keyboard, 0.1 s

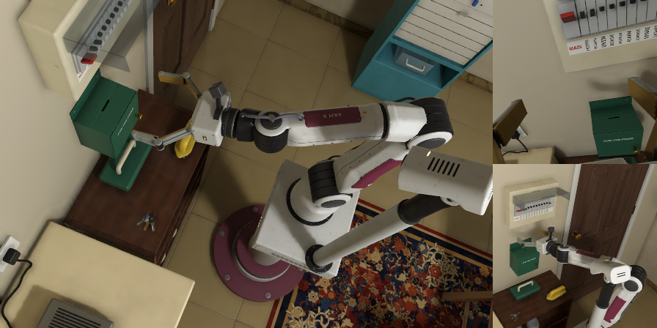R -55 875 481, -93 24 27, 28 1 96, 144. Camera 2224, 17 91 37, 98 -18 0

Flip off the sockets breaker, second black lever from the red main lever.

> a7 r16 i1 j3
